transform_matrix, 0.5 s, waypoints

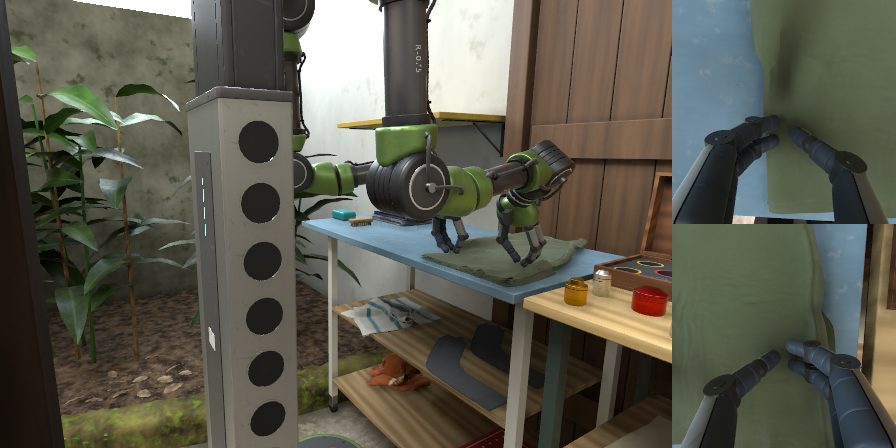R 490 -148 832, 31 4 -95, 14 -99 0, 6, tips 0 -12 145, 12 11 147, -12 11 146. L 461 37 821, 25 0 -97, 0 -100 0, 9, tips 0 14 145, 12 -13 146, -12 -12 146. Base. Camera -327 -722 1073, 49 86 -18, 87 -50 0
right matrix: 0.942 0.140 0.306 0.490 0.133 -0.990 0.044 -0.148 0.309 0.000 -0.951 0.832; gripper: 0.006; thumb: 0.000 -0.012 0.145; index: 0.012 0.011 0.147; middle: -0.012 0.011 0.146
left matrix: 0.969 -0.003 0.247 0.461 -0.003 -1.000 0.002 0.037 0.247 -0.003 -0.969 0.821; gripper: 0.009; thumb: 0.000 0.014 0.145; index: 0.012 -0.013 0.146; middle: -0.012 -0.012 0.146
base: 0.000 0.000 0.000

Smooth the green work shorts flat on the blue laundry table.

right matrix: 0.942 0.140 0.305 0.495 0.134 -0.990 0.043 -0.177 0.308 0.000 -0.951 0.825; index: 0.012 0.011 0.146
left matrix: 0.969 -0.003 0.247 0.461 -0.003 -1.000 0.000 0.037 0.247 -0.001 -0.969 0.818; gripper: 0.012; thumb: 0.000 0.014 0.146; index: 0.012 -0.014 0.147; middle: -0.012 -0.015 0.148
